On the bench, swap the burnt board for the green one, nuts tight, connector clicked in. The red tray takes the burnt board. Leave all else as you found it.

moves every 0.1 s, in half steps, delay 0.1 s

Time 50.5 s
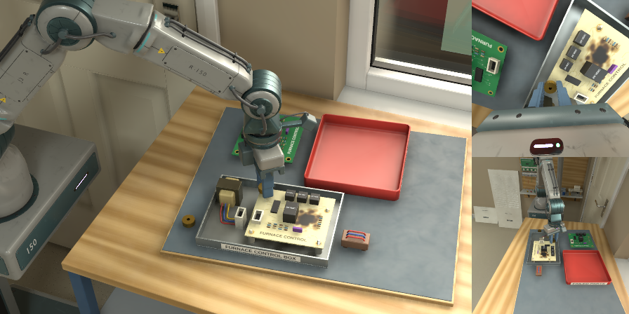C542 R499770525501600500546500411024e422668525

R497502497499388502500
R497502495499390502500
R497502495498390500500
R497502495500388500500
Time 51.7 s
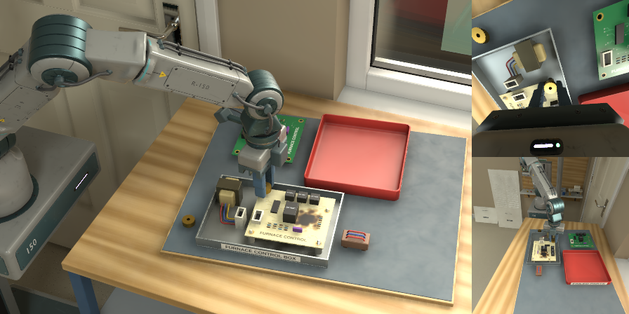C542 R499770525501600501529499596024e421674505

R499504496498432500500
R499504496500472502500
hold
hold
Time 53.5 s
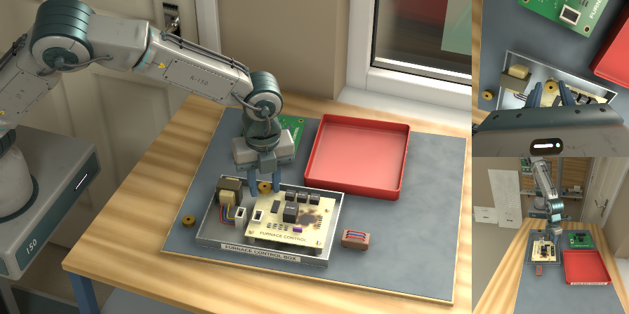C542 R499770524501600501600499501034e422669517

R498500500500612500500
R498500500500612500500
R500498502500610500500
R500498502500610500500
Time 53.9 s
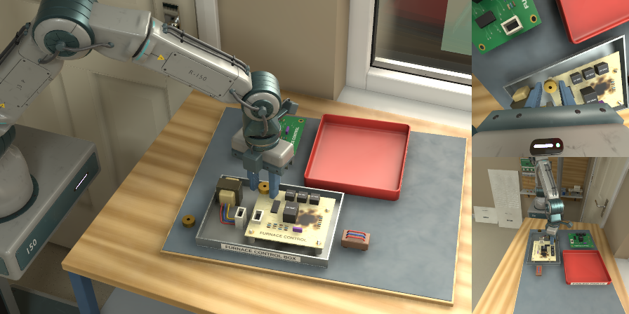C542 R499770524500600500571500429034e422668523

R500500500500612500500
R500500500500612500500
R500500500500612500500
R500500500500610500500
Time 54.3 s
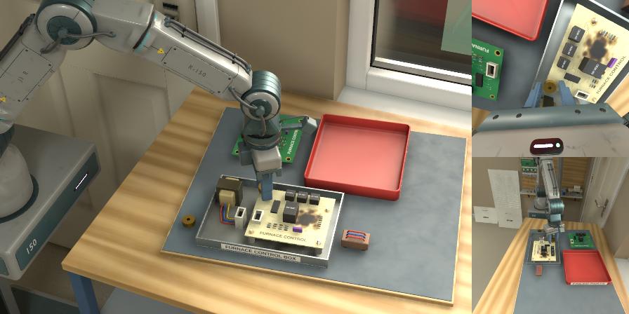C542 R499770524500600500500500400034e423668530

R498500500500610500500
R498500500500612500500
R500500500500612500500
R500500500500612500500
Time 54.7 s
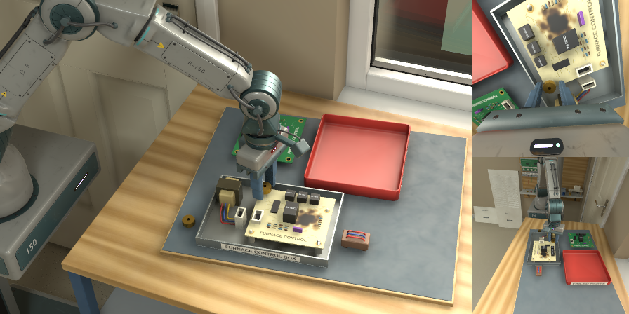C542 R499770524500600500429500430034e423668536

R500500500500610500500
R500500500500610500500
R500500500500612500500
R500500500500612500500
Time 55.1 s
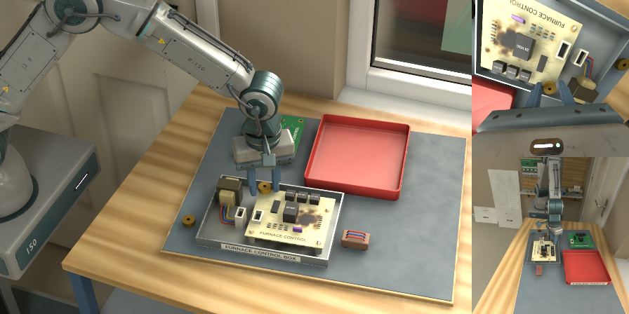C542 R499770524500600501400500501034e424669542

R500498500500612500500
R500498500500610500500
R500500502500610500500
R499502502500612500500
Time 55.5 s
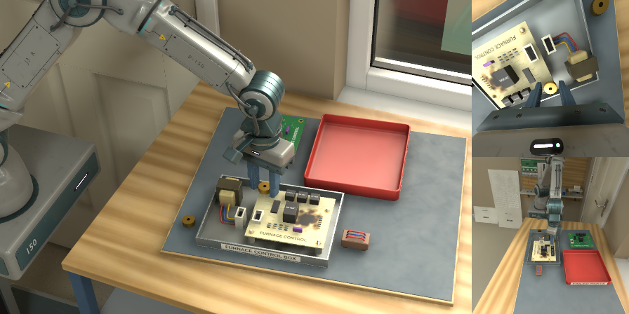C542 R499770524500600501430499571034e425670548

R500500500500612500500
R500498500500612500500
R500500500500610500500
R500500500498604500500e507518546
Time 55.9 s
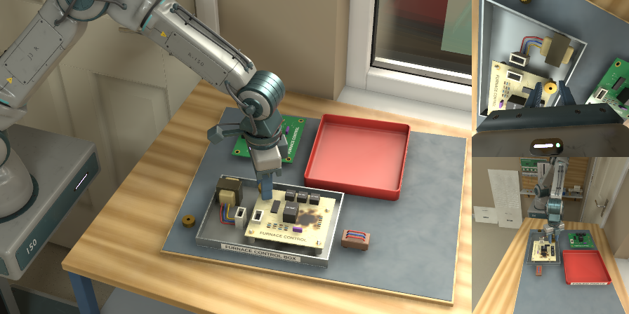C542 R499770524500600501501499600034e426672555

R500500500498568500500
hold
R500500498500504500500
R500500498500500500483
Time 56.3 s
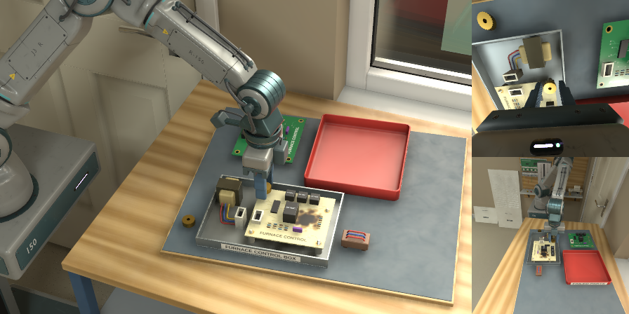C542 R499770524500600500531500595034e427674559

hold
hold
hold
hold
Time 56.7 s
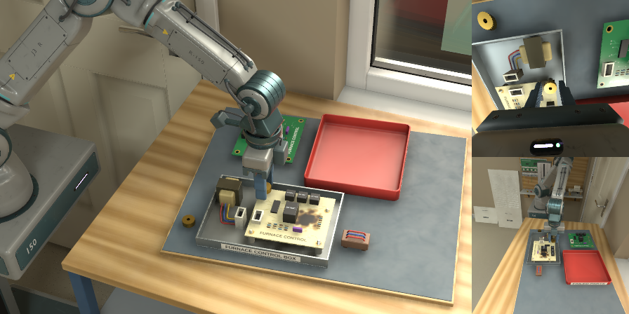C542 R499770524500600500531500595023e427674559

hold
R500500500500492500500
R500500500500456500500
R500500500500416500500
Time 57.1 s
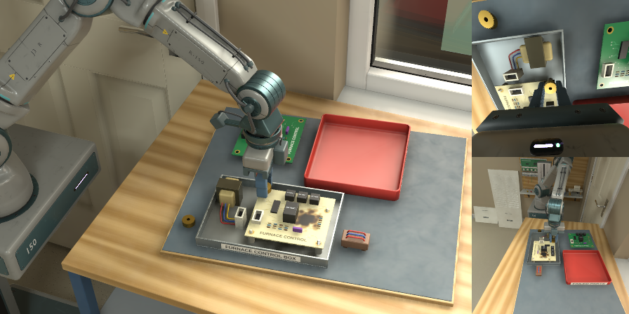C542 R499770524500600500520500598023e427674558

R500500500500394500500
R500500500500388500500
R500500500500388500500
R498500500500388500500
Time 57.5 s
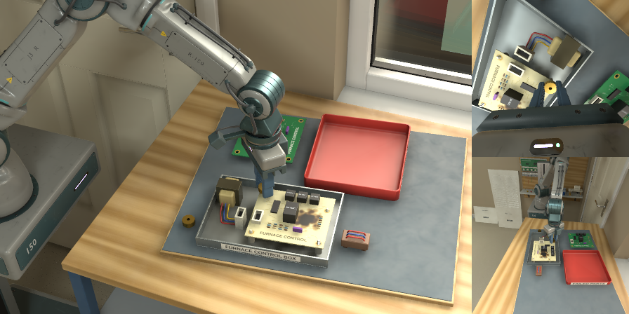C542 R499770524500600500446500584023e426671551

R498500500500390500500
R498500500500388500500
R498500500500388502500
R498500500500388502500
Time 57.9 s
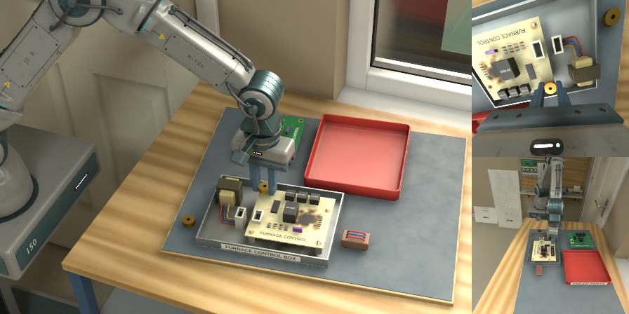C542 R499770524501600500402500521023e425669545

R498500500500390502500
R498500500500388502500
R498500500500388502500
R496500501500388502500
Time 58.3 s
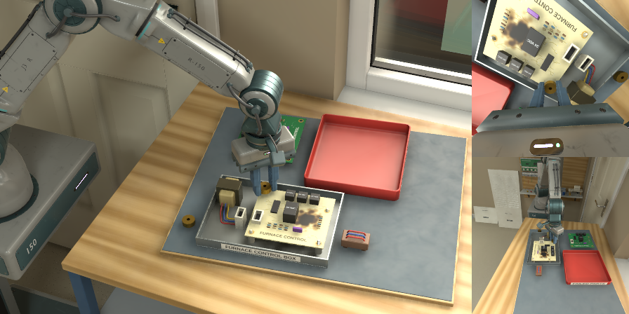C542 R499770525501600500416501446023e424668538

R496500501500390502500
R496500501500388502500
R496500501499388502500
R496498501499388502500
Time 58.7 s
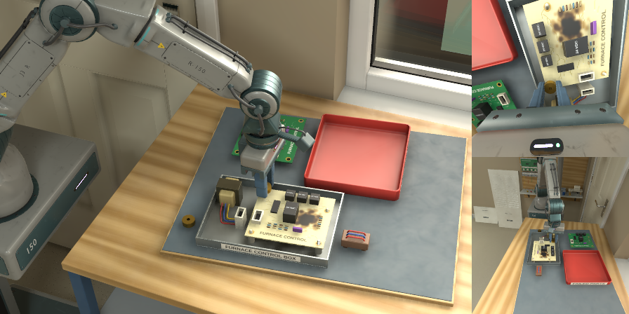C542 R499770525501600500479500402023e423667532

R496498499499390502500
R496498499499390502500
R496498499499388502500
R496498499499388502500
